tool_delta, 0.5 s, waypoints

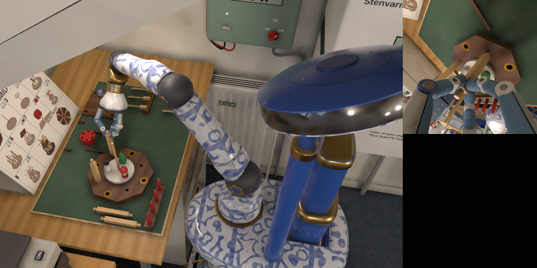R -314 1108 930, -19 84 -51, 95 28 11, 7, tips 0 -15 146, 3 1 140, -14 7 146. Base. Camera 2062, 0 77 64, 100 0 0

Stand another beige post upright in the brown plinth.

R501501507500500500493t499513494i500498499m513487491 B500500500
